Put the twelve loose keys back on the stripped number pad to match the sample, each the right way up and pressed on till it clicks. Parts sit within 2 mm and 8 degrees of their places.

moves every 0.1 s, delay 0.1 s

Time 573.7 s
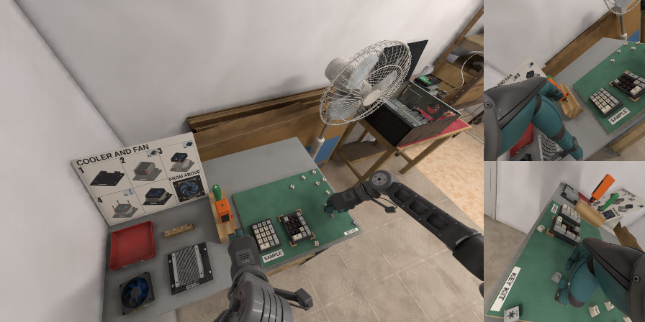C554 R595690328500600500401500489011t517529607i518565607m507544574r490540566e633605255 L505635276500600501523501403096t515512623i521394624m504394625r487393622e458648209

R498506497
R498510497500501500500
R498511498
R499510499
R499508500
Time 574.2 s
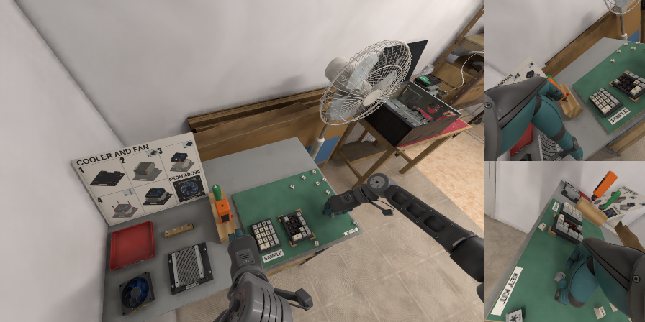C554 R595694327500600500400500490011t517529607i518565607m507544574r490540566e632607255 L505635276500600501523501403096t515512623i521394624m504394625r487393622e458648209

R500504500
hold
R500500500
hold
Rt500505499i500495500
hold
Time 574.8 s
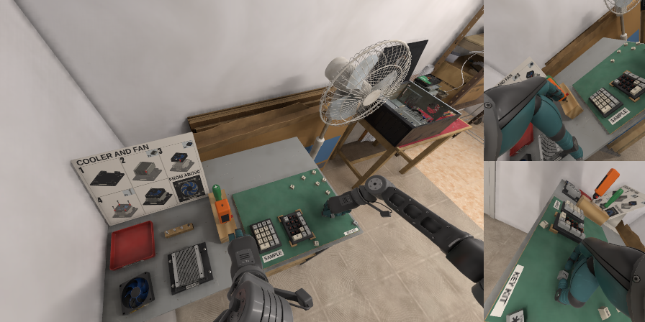C554 R594696327500600500400500490011t517529607i518565607m507544574r490540566e632608255 L505635276500600501523501403096t515512623i521394624m504394625r487393622e458648209

hold
Rt500502500i501495500
hold
Rt500497500i500499500
Rt500500498i500498498m500500499r500501499
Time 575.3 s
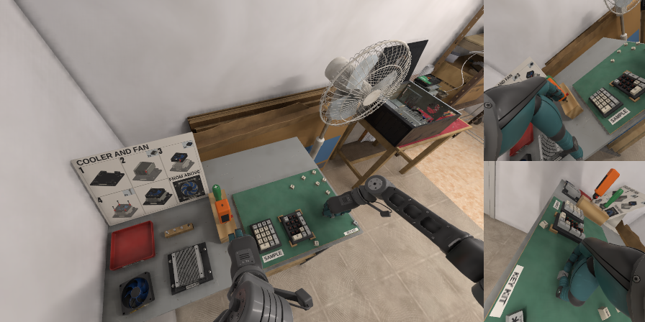C554 R594696327500600500400500490003t518533606i518559608m507544574r490540566e632608255 L505635276500600501523501403096t515512623i521394624m504394625r487393622e458648209

Rt500503498i500497498m500500497r500500497
Rt501505498i501495498
Rm500500497r500500497
R500500500m500500497r500500497
R500497500m500500497
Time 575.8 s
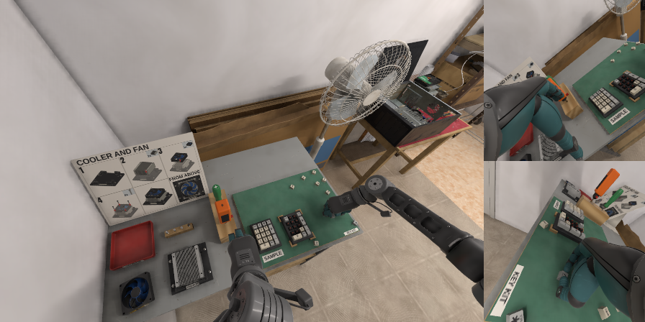C554 R594696327500600500400500490003t518533606i518559608m507544571r490540563e632608255 L505635276500600501523501403096t515512623i521394624m504394625r487393622e458648209

R500494500t500504498m500500497r500500497
R500489500
R500487499m500500497r500501497
R500488499
R500491500m500500497r500501498
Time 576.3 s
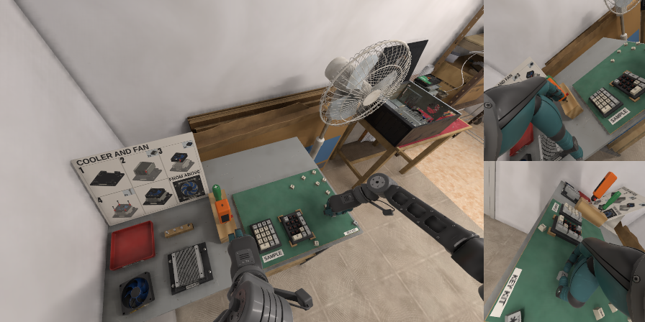C554 R595692327500600500400500490003t518533606i518559608m507544566r490540559e633606254 L505635276500600501523501403096t515512623i521394624m504394625r487393622e458648209

hold
hold
Rm500501499r500501499
hold
R499499500
R498498500
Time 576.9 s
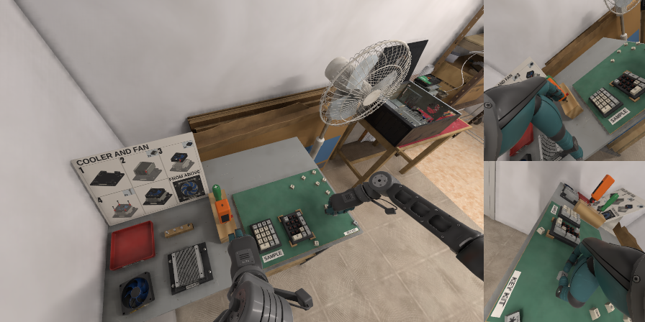C554 R595690327500600500400500490004t518533606i518559608m507545563r490542556e634604254 L505635276500600501523501403096t515512623i521394624m504394625r487393622e458648209

R495496499
R486494499500498500500
R476492498500496500500
R464493497500495500500
R456495496500494500500
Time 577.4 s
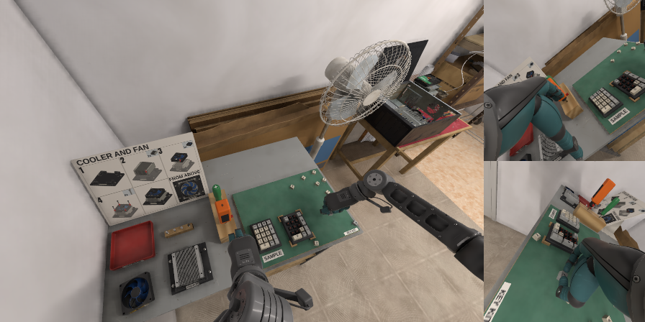C554 R587687326500600500401500487004t518533606i518559608m507545563r490542556e634604255 L505635276500600501523501403096t515512623i521394624m504394625r487393622e458648209

R450497496500492500500e487510512
R447499496500492500500e484512514
R448500497500492500500
R451501496500493500500
R460501497500494500500
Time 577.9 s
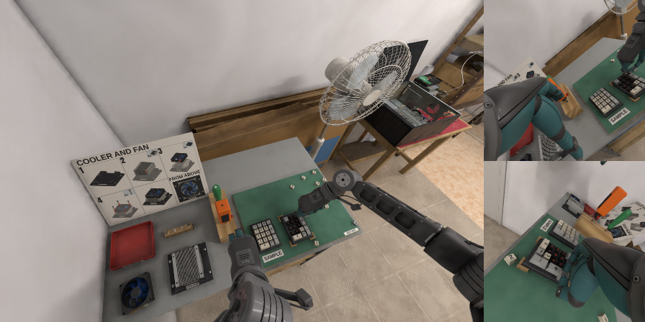C554 R561686324500600500404500474004t518533606i518559608m507545563r490542556e627610260 L505635276500600501523501403096t515512623i521394624m504394625r487393622e458648209

R470501498500496500500
R482502499500497501500
R491502499
R497502499
hold
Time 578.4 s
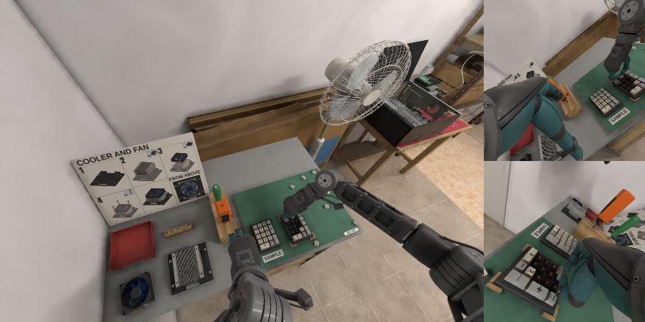C554 R549686323500600500405500468004t518533606i519559608m507545563r490542556e620615264 L505635276500600501523501403096t515512623i521394624m504394625r487393622e458648209

hold
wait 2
R500502500
R499504500
R499506500
R499507500
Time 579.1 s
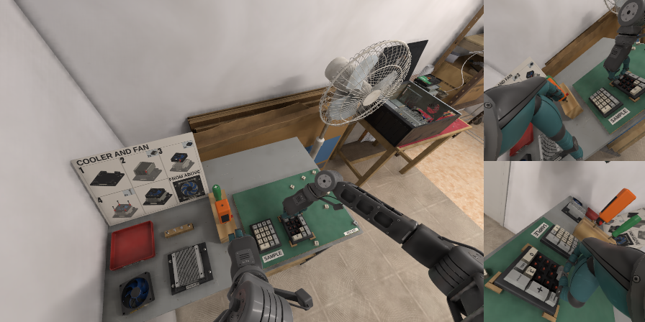C554 R549687323499600500405499468004t518533606i519559608m507545563r490542556e620615264 L505635276500600501523501403096t515512623i521394624m504394625r487393622e458648209

R500506500500500499500
R499505500
hold
hold
hold
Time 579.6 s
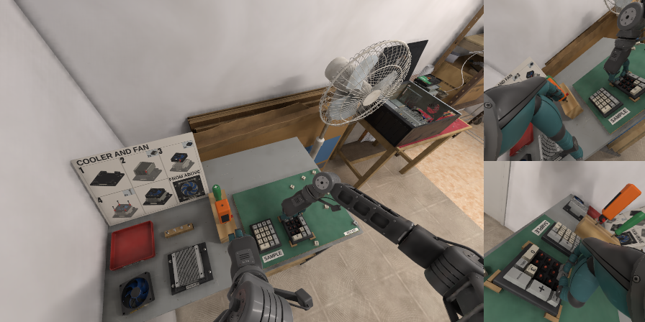C554 R549690323500600500405500468004t518533606i519559608m507545563r490542556e619616264 L505635276500600501523501403096t515512623i521394624m504394625r487393622e458648209

Rt499503498i500496498r500501500
Rt500501499i500499499r500501500
Rt500499500i500501500r500499500
Rt500496501i500503500r500499500
Rt500495501i500505500
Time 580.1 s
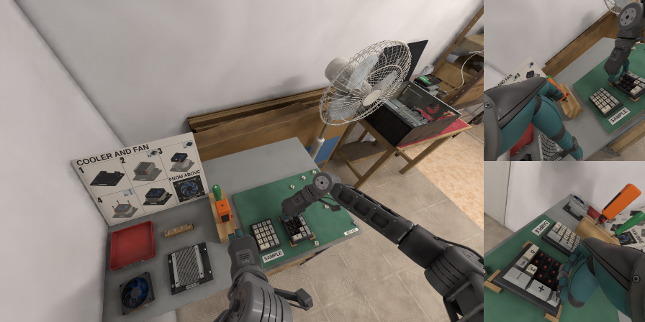C554 R549690323500600500405500468004t518533606i518559608m507545563r490542556e619616264 L505635276500600501523501403096t515512623i521394624m504394625r487393622e458648209

Rt500497500i499505500m500499504r500499504
Rm500499506r500499505
Rm500500506r500499507
Rm500500506r500499506
Rm500499505
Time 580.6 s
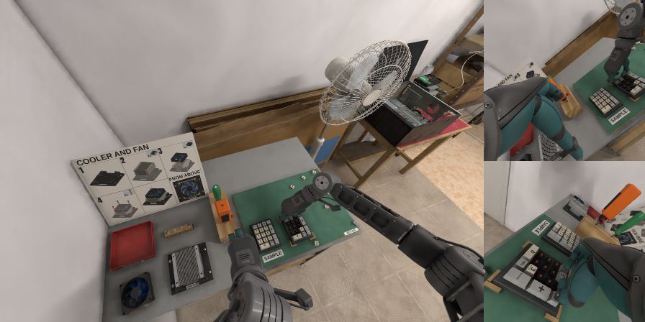C554 R549690323500600500405500468011t518529607i517565608m507544569r490541562e619616264 L505635276500600501523501403096t515512623i521394624m504394625r487393622e458648209

Rm500499504r500500503
R500498500
R501496500
R505496501501500499500
R508497502501500497500
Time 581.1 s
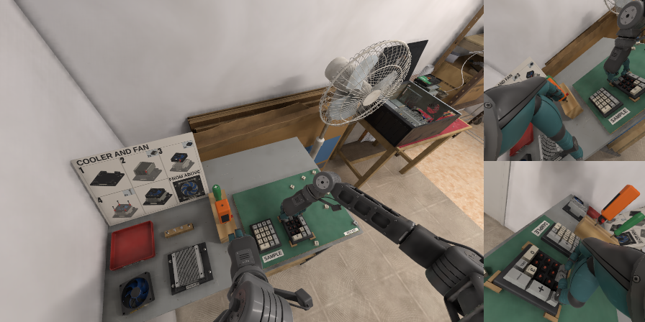C554 R549689323500600500405500468010t518529607i517565608m507543574r490540566e619616264 L505635276500600501523501403096t515512623i521394624m504394625r487393622e458648209

R510500503501500496500
R509501503501500497500
R506504502
R502506501500500499500
R500506500
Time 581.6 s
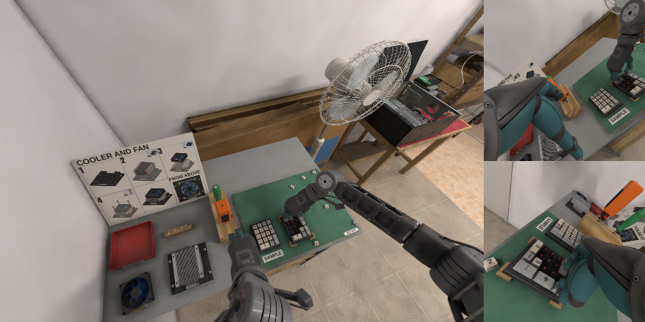C554 R553690325505600502405505468010t518529607i517565608m507543574r490540566e620615264 L505635276500600501523501403096t515512623i521394624m504394625r487393622e458648209

R500505500
hold
hold
hold
R501499499i500501502
R502494499500501499500
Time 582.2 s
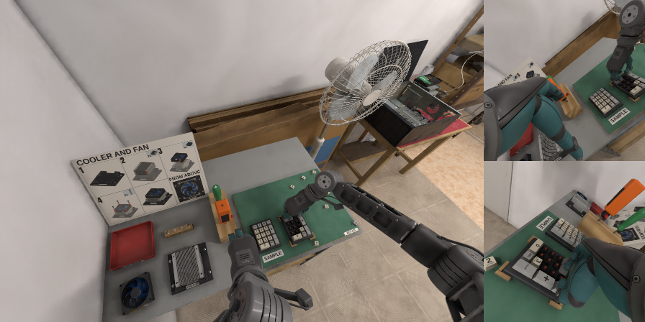C554 R553690325505600501405505468010t518529607i518564606m507543574r490540566e620615265 L505635276500600501523501403096t515512623i521394624m504394625r487393622e458648209

R508490498500504500500i500501502
R517489498500508501500i499500500
R535493497500517501500i500500499
R551497496500525501500e537471473
R564500494500530502500
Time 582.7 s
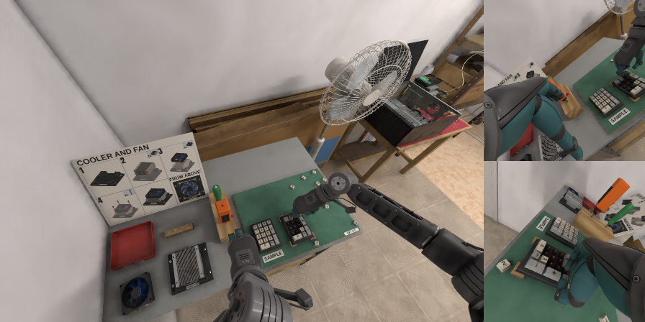C554 R566687316505600500401505487010t518529606i518565608m507543574r490541566e629611251 L507635269500600501521501402096t515512623i521394624m504394625r487393622e460648203

R568500494500532502500
R569500493501534502500
R568500494501533502500
R563500495501530502500
R556501496501527502500
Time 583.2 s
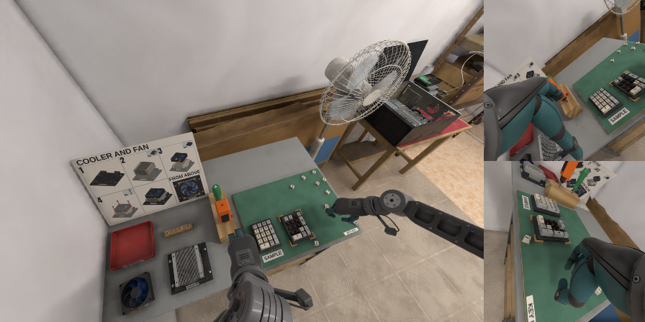C554 R599686321502600499409502542010t518529606i518565607m507543574r490541566e644588246 L505635276500600501523501403096t515512623i521394624m504394625r487393622e458648209

R545504496501522501500
R535508497501517501500
R520509498500511501500
R509509499500505500500
R502506500
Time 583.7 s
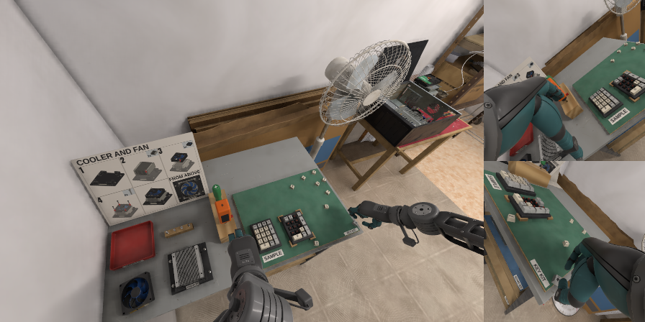C554 R617689319500600500427500568010t518529606i518565607m507543574r490541566e647575245 L505635276500600501523501403096t515512623i521394624m504394625r487393622e458648209

hold
hold
R499501500
R499503500
R498506500
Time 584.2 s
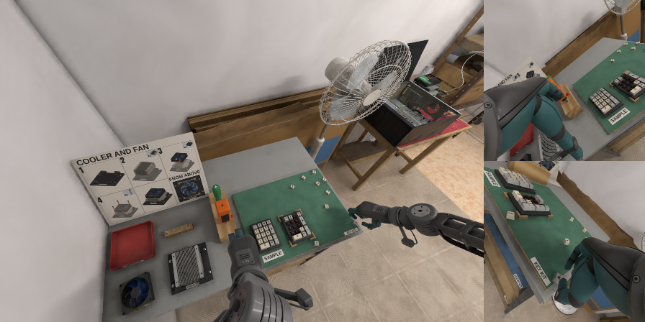C554 R617691319500600500427500569010t518529606i518565607m507543574r490541566e647577244 L505635276500600501523501403096t515512623i521394624m504394625r487393622e458648209

R498509500500499500500
R498511501
R499510501
R500508500
R500504500
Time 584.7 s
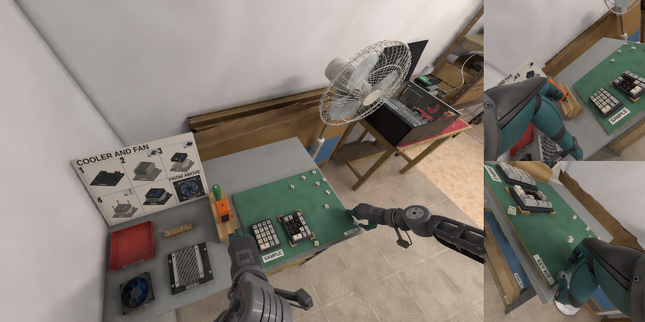C554 R617695319500600500427500568010t518529606i518565607m507543574r490541566e646583243 L505635276500600501523501403096t515512623i521394624m504394625r487393622e458648209

hold
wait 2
Rt499505500i500495500
hold
Rt500504500
Rt500502500i500495500
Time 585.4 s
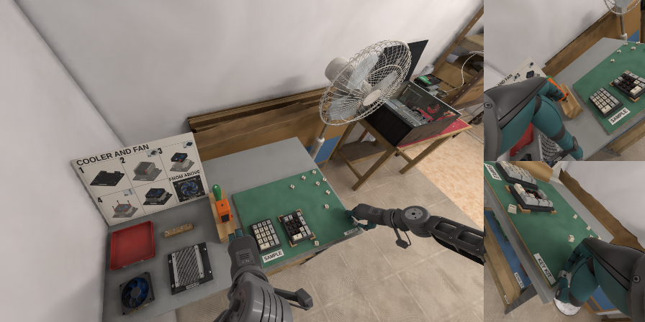C554 R617696319500600500427500568005t517532606i518561608m507543574r490541566e646584243 L505635276500600501523501403096t515512623i521394624m504394625r487393622e458648209

hold
Rt500498499i500499499
Rt501501498i501498498m500500498r500500498
Rt501503497i501497497m500500497r500500497
Rt501503498m500500497
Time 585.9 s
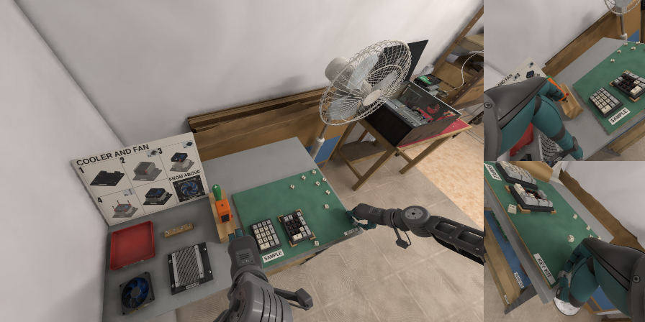C554 R617696319500600500427500568004t517532606i518559607m507543573r490541566e646584243 L505635276500600501523501403096t515512623i521394624m504394625r487393622e458648209

Rt500504498i501495498m500500497r500500497
R500498500t500503499m500500497r500500497
R500495500m500500497
R500491500m500500497r500500497
R500488500
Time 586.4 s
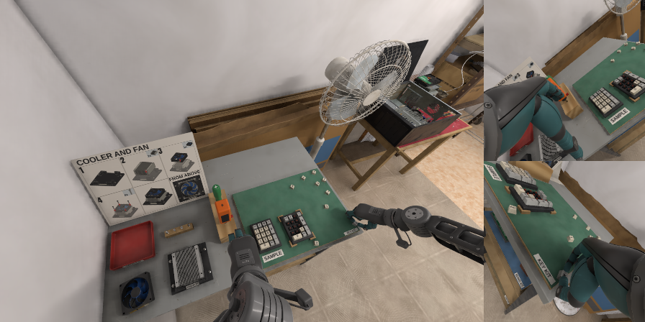C554 R617695319500600500427500568003t518533606i519559608m507543568r490541561e646583243 L505635276500600501523501403096t515512623i521394624m504394625r487393622e458648209

R500487500t499504498i500495498m500500497r500501497
R500489500
R500493500
Rm500501498r500501498
hold
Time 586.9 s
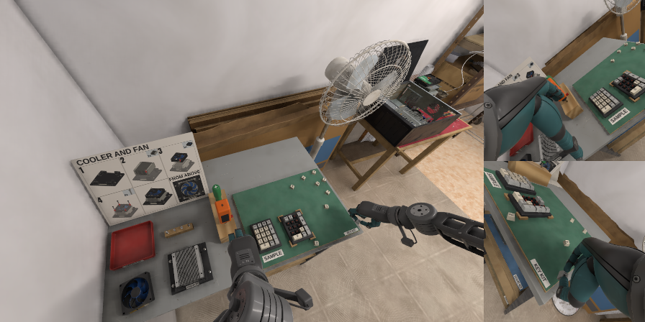C554 R617690319500600500427500568003t517533607i518559608m507543565r490542557e647576244 L505635276500600501523501403096t515512623i521394624m504394625r487393622e458648209

hold
R500498501500499500500
R499496500500497500500
R497494500500491500500
R495493500500485500500
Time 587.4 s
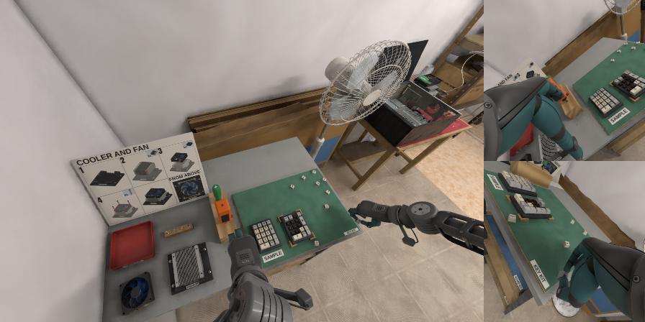C554 R616689319500600500424500566004t517533607i518559608m507544563r490542556e647576245 L505635276500600501523501403096t515512623i521394624m504394625r487393622e458648209

R491493501500479500500
R487495501500473500500
R482497501499469500500
R478500501499468499500
R473500502500467499500e487533512
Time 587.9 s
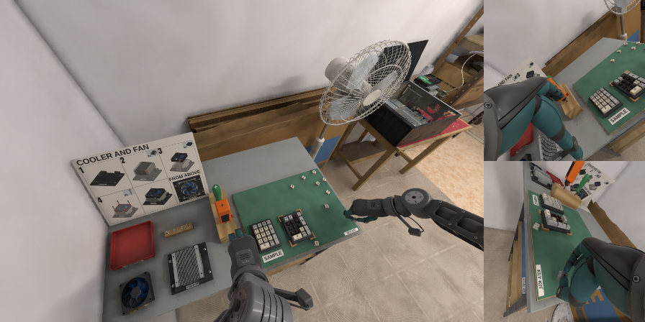C554 R610686320500600500403500526004t517533607i518559608m507544563r490542556e645585244 L505635276500600501523501403096t515512623i521394624m504394625r487393622e458648209

R470500502500467500500
R467499503499467500500
R465501503499467499500
R464500503500467499500
R465500503500468500500
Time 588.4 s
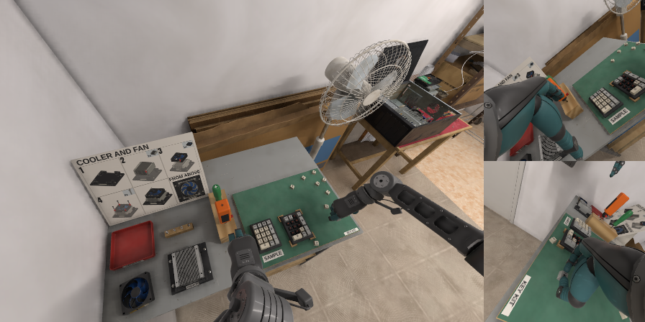C554 R593686321500600500406500466004t517533607i518559608m507544563r490542556e636602253 L505635276500600501523501403096t515512623i521394624m504394625r487393622e458648209

R465500502499468500500
R464500502499467499500
R464500503500467499500
R465500504500467500500e468508528
R466500503499467500500
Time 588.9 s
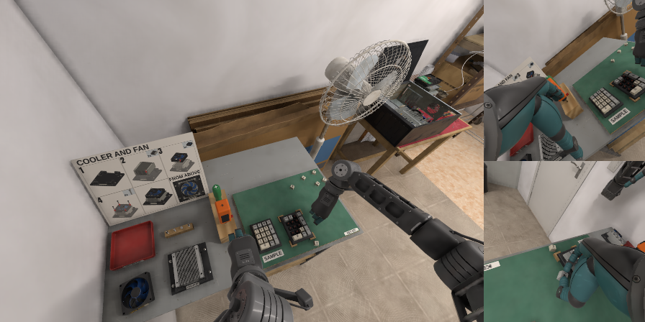C554 R574686322500600500441500419004t517533607i518559608m507544563r490542556e621612266 L505635276500600501523501403096t515512623i521394624m504394625r487393622e458648209

R467499503499467499500
R470500502500467499500
R475500502500468499500
R480500501500469500500e477496518
R484500501500471500500e483488519
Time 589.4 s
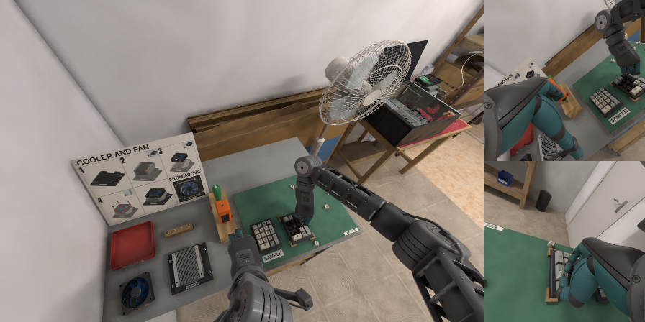C554 R559686323500600500497500400004t517533607i518559608m507544563r490542556e605614278 L505635276500600501523501403096t515512623i521394624m504394625r487393622e458648209

R489501501500476500500e488486517
R493502501500481499500e490491512
R496503500500488500500e494495506
R498502500500494500500e497497504
R499501500
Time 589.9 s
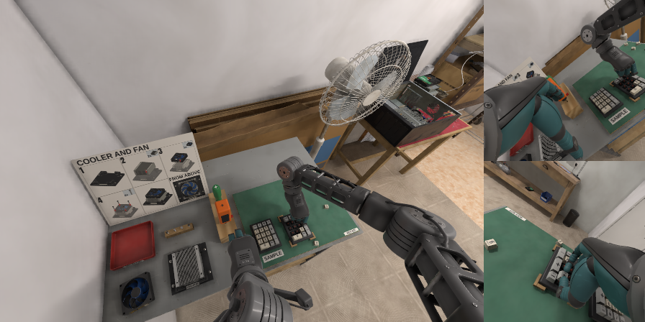C554 R554687323500600500531500405004t517533607i518559608m507544563r490542556e599609285 L505635276500600501523501403096t515512623i521394624m504394625r487393622e458648209

hold
hold
hold
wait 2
R500502500
R499504500
